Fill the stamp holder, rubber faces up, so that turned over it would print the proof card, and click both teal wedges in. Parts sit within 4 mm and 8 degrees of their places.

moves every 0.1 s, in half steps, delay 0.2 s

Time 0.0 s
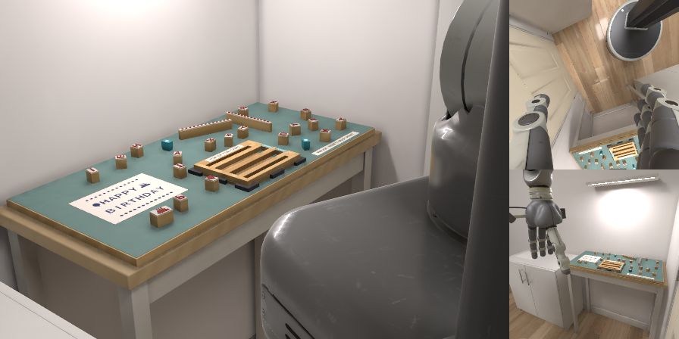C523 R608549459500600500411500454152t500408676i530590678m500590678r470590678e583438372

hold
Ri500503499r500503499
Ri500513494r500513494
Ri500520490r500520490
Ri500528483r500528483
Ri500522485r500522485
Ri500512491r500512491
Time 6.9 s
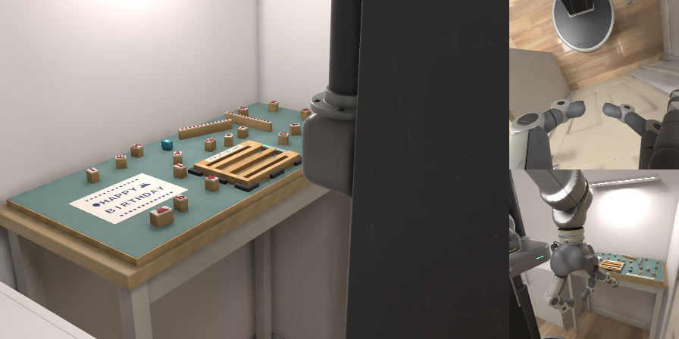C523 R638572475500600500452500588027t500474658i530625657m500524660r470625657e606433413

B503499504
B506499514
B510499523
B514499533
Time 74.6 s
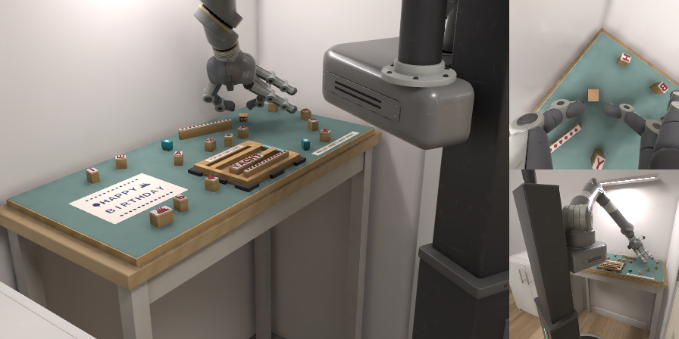C523 R488617623515587547599489489026t500474658i530625657m500523660r470625657e488486522

hold
R501510504
R503522510
R503522512
R503514510
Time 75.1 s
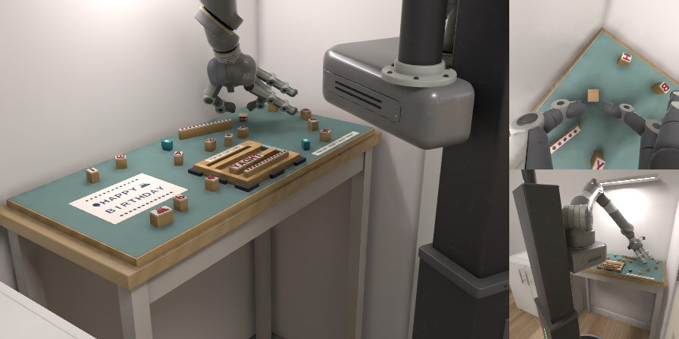C523 R488618624515587547599489489026t500474658i530625657m500523660r470625657e488487523

R503510503
R501508504t500504500m500495499
R501506504t500505500
R501504502t500505500m500495500
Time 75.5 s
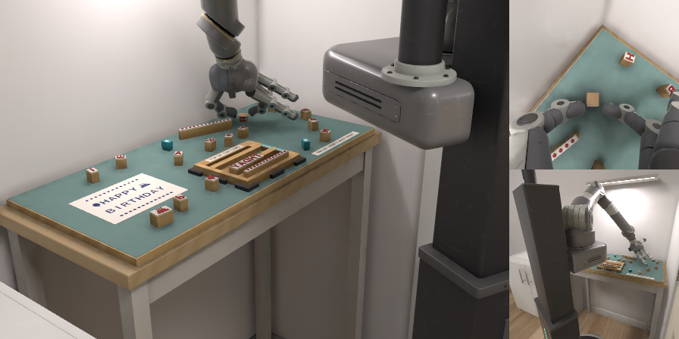C523 R488622626515587547599489489025t500474658i530625657m500523660r470625657e488490526

Rt500504500m500495500
R500500500t500503500m500495500
Rt500503500m500495500
Rt500499499i500499500m500498499
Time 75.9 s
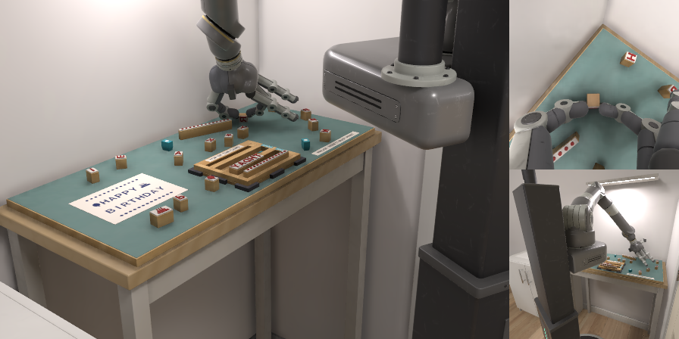C523 R488622626515587547599489489015t500479658i530625657m500517660r470625657e488490526

R500498500t500501498i500497503m500496497r500496503
R501488502t500503498i500493506m500493496r500493506e504490501
R502474499t500503498i500493506m500495497r500493506e510476499
R505458496498500501500t500504499i500492506m500494498r500492506
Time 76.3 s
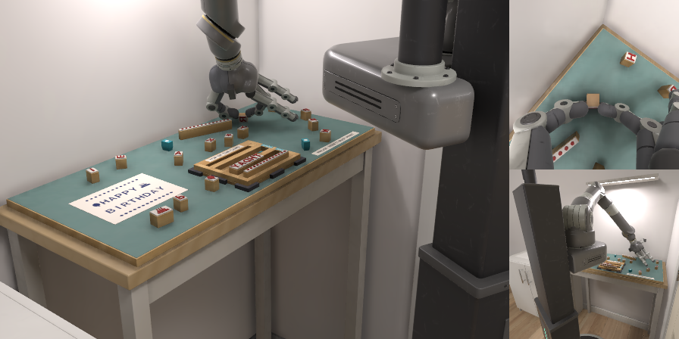C523 R488621626515587547599489489014t500478658i530622659m500516660r470621660e488490526

R510448493492502502500t500504498i500492506r500492506
R520452484480502502500t500505498i500492506m500494497r500492506
R534466473467500501500i500492505m500493497r500492505
R542482467459498504500i500492505m500492496r500492505
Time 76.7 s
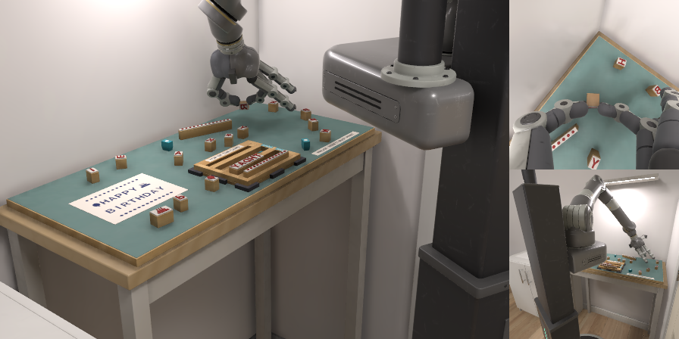C523 R490612624514589543599490489014t500478658i530614666m500516660r470613666e492482526

R546492464456498505500i500492505r500492505
R545498462455500503500i500492505r500492505
R543500462455500503500r500493504
R543502462453498503500r500496502
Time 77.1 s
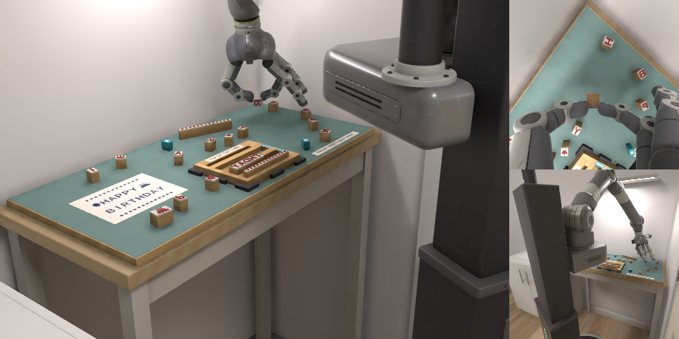C523 R500609615511599512599489493014t500478658i530603673m500516660r470603673e510470540

R547502461453498503500
R547502461452500502500
R544504460452500502500r500498500
R541512463454500501500
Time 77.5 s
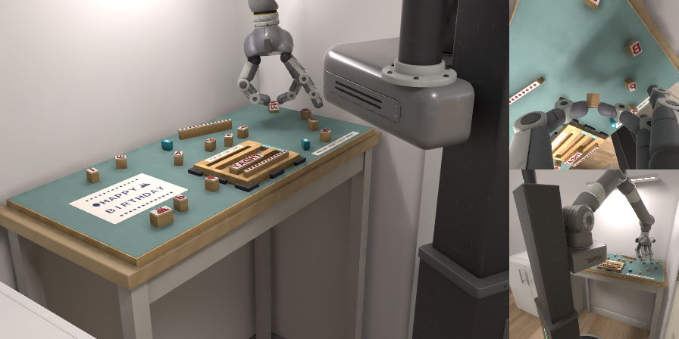C523 R509609607510598483599490497014t500478658i530600675m500516660r470599675e518472549

R540520465458500500500r500498501
R529530473468498499500r500498501
R520534482479498500500
R510530491490500501500
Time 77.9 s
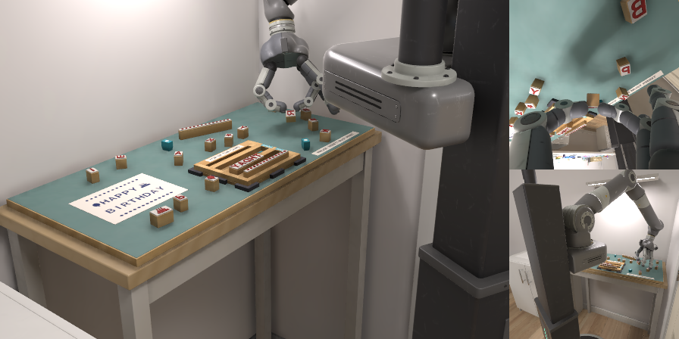C523 R517612599510588454599490501014t500478658i530600675m500516660r470597675e524481560

R503522497
R500518500
R500516500500500500500
R500512500
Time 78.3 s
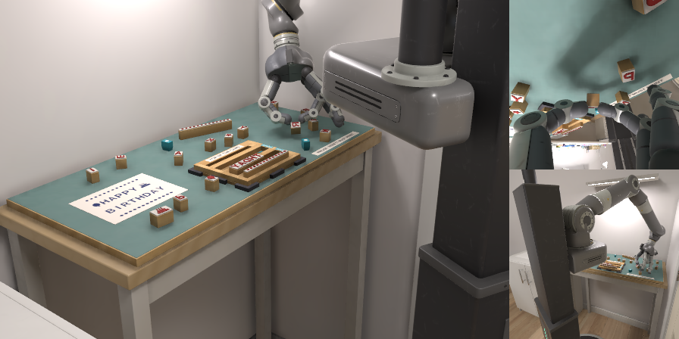C523 R519618597509585448599490502014t500478658i530599675m500516660r470595676e525489565

R501508502
R501504504
R502504506
R500504508
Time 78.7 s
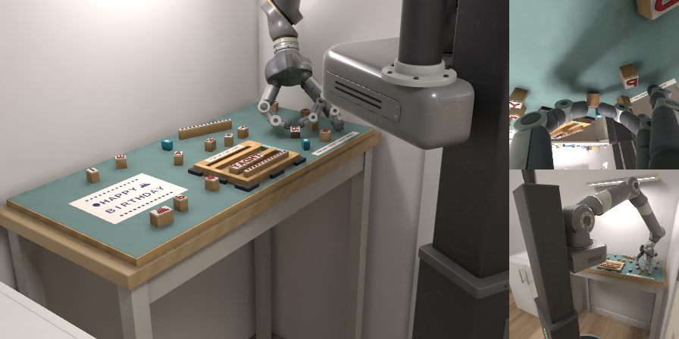C523 R519620597509585448599490502014t500478658i530599675m500516660r470595676e525491565

R501504510
R501506510
R500506508t500504498m500494497
Rt500501499m500498499
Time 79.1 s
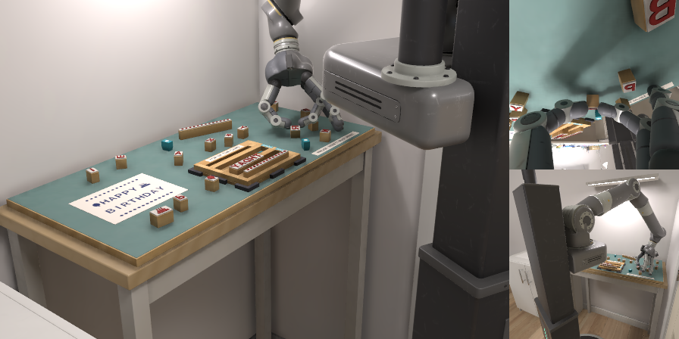C523 R519620599509585448599490502014t500478658i530599675m500516660r470595676e526492566

R500500500t500499500m500501500
Rt500497500m500502500
Rt500496500m500504500
Rt500494500i500508495m500509500r500510495
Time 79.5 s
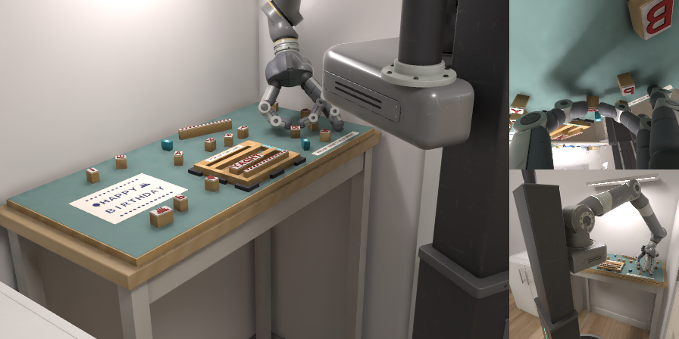C523 R519621600509585448599490502015t500478658i530599675m500516660r470595676e526493567

Rt500496500i500514491m500507500r500519490
Rt500498500i500519487r500523486
Ri500515489
R500498500i500512491
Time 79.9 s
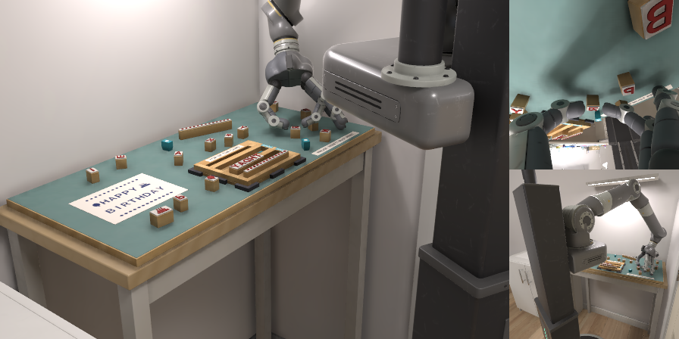C523 R519621600509585448599490502027t500473658i530609669m500524661r470609670e526493566

R499492504i500507494r500505496
R498486509
R497478511i500502498r500505496
R498472513r500505496
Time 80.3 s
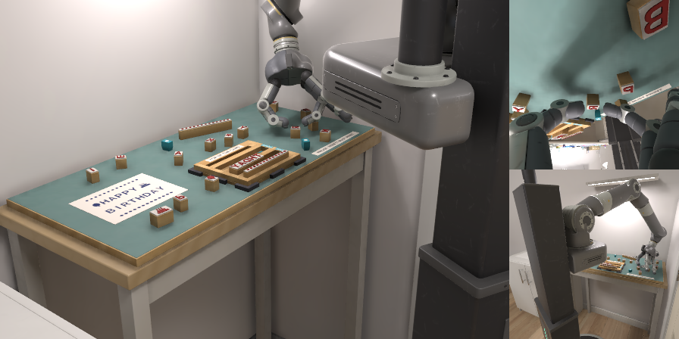C523 R519620600509585448599490502029t500473658i530623658m500525661r470618663e526493566

R499474511r500504496
R498482509
R499492504r500504496
hold
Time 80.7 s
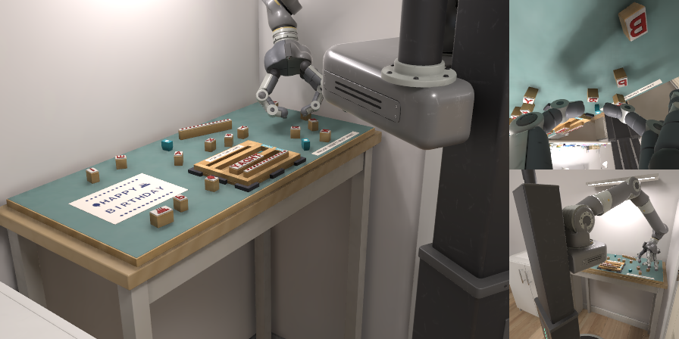C523 R519614603509585448599490502029t500473658i530624657m500525661r470621660e526491566

hold
R499502498502500499500t500501500m500497499r500503497
R499504496506502500500t500503499i500496504m500494498r500500499
R500504492517502501500t500501500i500500501m500498499r500503497
R502506487525504501500t500501500i500501499m500501500r500503497
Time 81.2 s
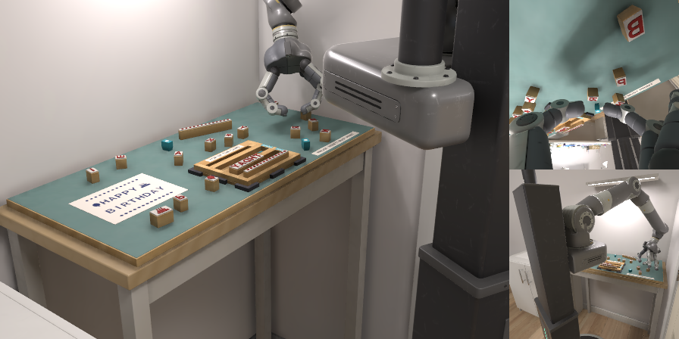C523 R519614603510585449599490502027t500473658i530624657m500523660r470621660e526489565

R502504485532504501500r500503497
R502504485535504500500r500503497
R502500485537506499500i500503497r500506494
R501498483537506499500
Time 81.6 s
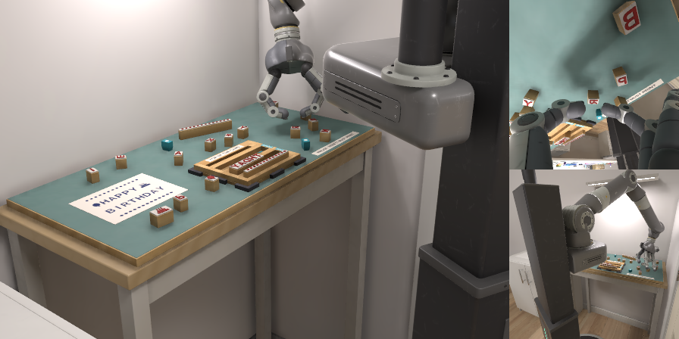C523 R519616601508593463600491498025t500474658i530623659m500523660r470618662e524480559

R502498485535504498500
R500498487530504497500
R500498492520502498500
R501498496510502499500
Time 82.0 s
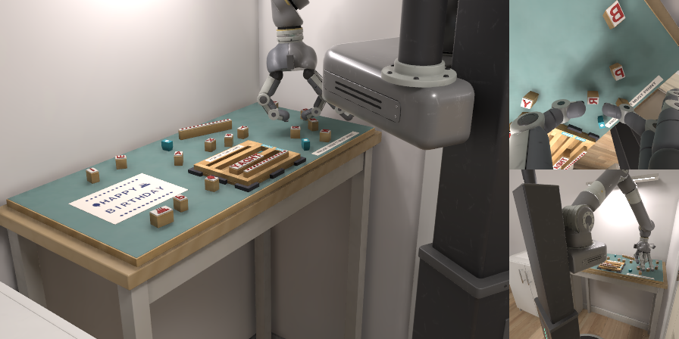C523 R519616598507599492599492490025t500474658i530622659m500523660r470619662e520466545

hold
R500500500502500499500
hold
hold
